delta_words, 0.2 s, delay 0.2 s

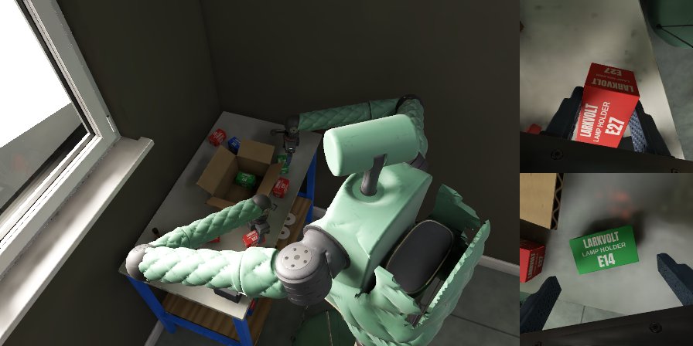R 32 1500 1332, -17 99 -1, -6 0 100, 110. L -115 1517 887, -15 98 -9, 50 0 -87, 49. Base. Camera 1597, -5 77 63, 100 7 0

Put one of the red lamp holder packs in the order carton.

R right 0 L right 4 up 60 away 3 ccw 5 close 4 B500500500
